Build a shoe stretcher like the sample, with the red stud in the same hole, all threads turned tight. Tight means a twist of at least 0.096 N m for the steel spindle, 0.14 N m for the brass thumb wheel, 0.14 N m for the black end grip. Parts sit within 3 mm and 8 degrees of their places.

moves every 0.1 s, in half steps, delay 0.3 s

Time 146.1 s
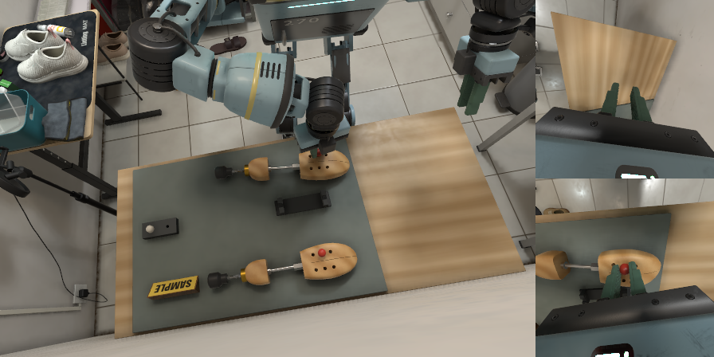C568 R513684333500600500595500531016e441609348 L587653341505591458508458410022e653615398

R500506500
hold
R500502500
hold
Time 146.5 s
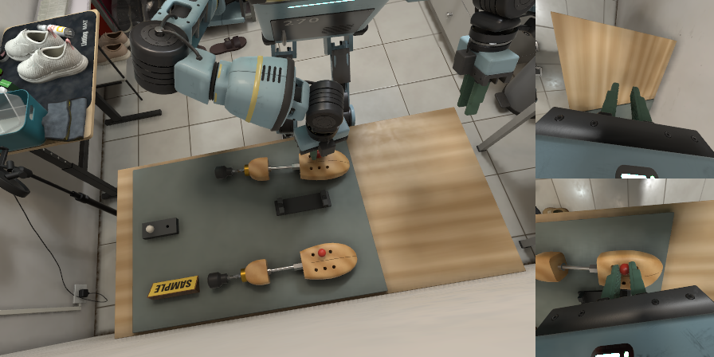C568 R513686333500600500595500531016e441610348 L587653341505591458508458410022e653615398

hold
hold
R500502500500500500518
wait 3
R502494501
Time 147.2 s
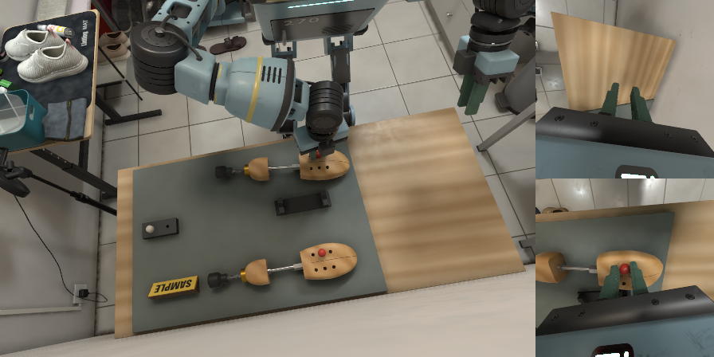C568 R513687333500600500595500531027e441610348 L587653342505591458508458410022e653615398

R502484501
R498468499
R492448498
R477434497
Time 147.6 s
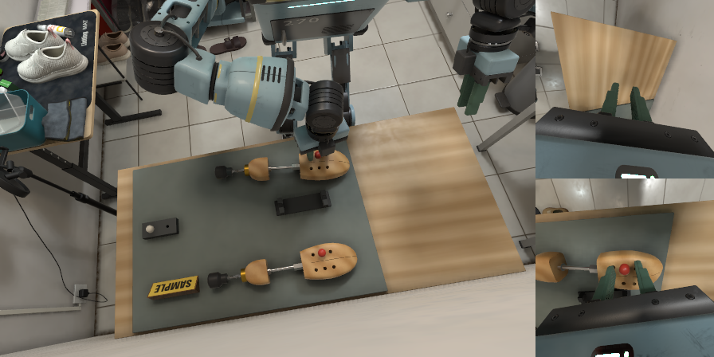C568 R513686333500600500595500531034e441610348 L587653341505591458508458410022e653615398

R459428497
R441426497e446462531
R426426496
R421432496
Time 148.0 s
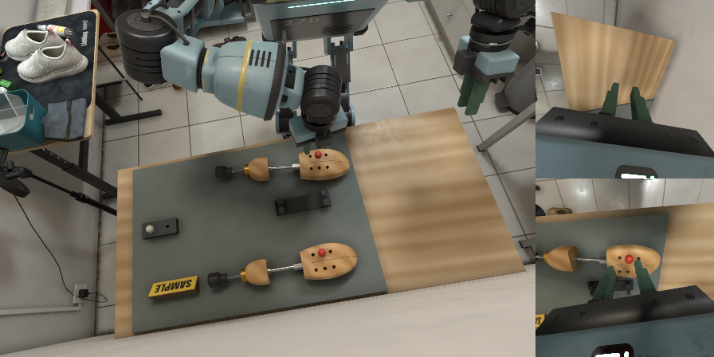C568 R510674333500600500595500531034e438605350 L587653341505591458508458410022e653615398

R426440496
R439452496501500503500
R459466497e469508513
R479482498e481516502
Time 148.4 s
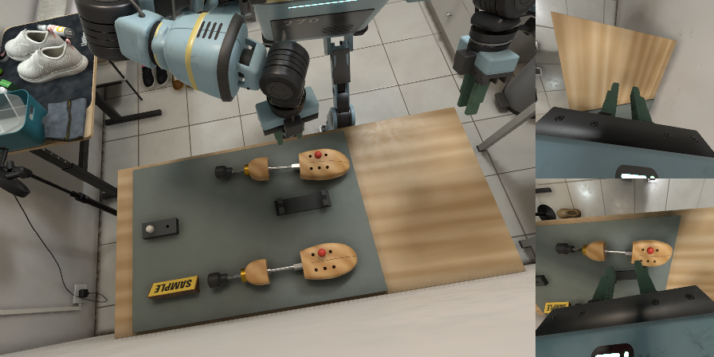C568 R496660332501600500595499531034e423599358 L587653342505591458508458410022e653615398

Re492510498
R498498499
hold
hold
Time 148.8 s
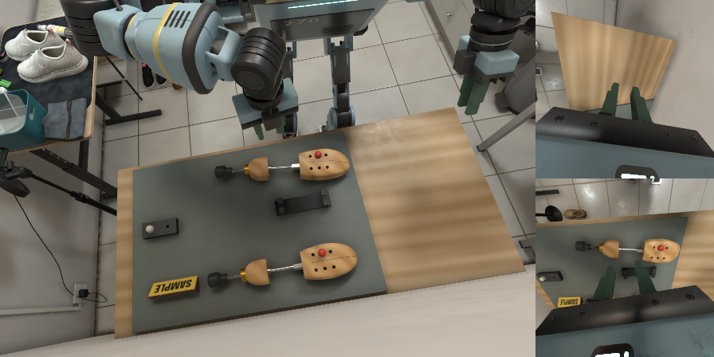C568 R486652332500600500595500532034e416599361 L587653342505591458508457410022e653615398

hold
hold
hold
hold
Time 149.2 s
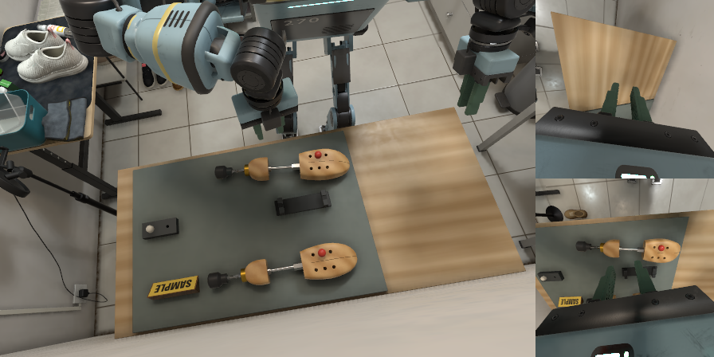C568 R486652332500600500595500532034e415600361 L587653342505591458508458410022e653615398

hold
hold
hold
hold
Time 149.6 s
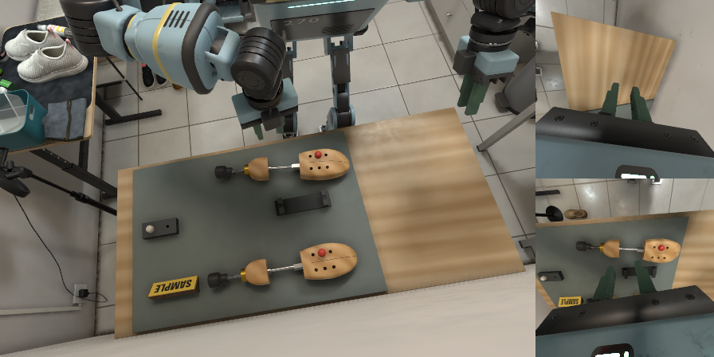C568 R486652332500600500595500532034e415600361 L587653341505591458508458410022e653615398

done
